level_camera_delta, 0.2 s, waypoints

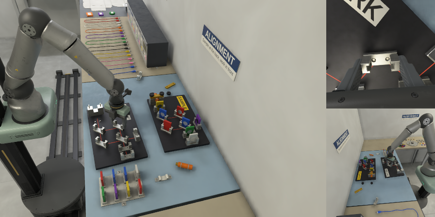R -164 826 782, 0 100 0, 90 0 -44, 57. Base. Camera 869, 4 67 74, 100 -7 0

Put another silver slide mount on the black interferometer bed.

R500501500500500500513 B500500500
